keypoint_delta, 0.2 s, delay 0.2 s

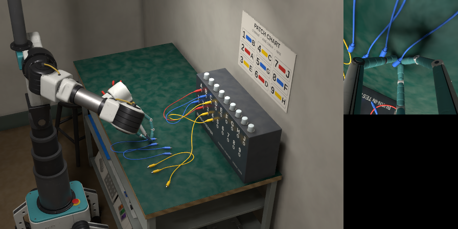R -104 1480 1832, 42 91 4, -26 8 96, 10, tips 0 -16 198, 5 5 195, -10 6 200. Base. Camera 1489, 0 59 81, 100 0 0

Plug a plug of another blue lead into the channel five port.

R502513497494503511499501492t500511497i490492497m520489491 B500500500
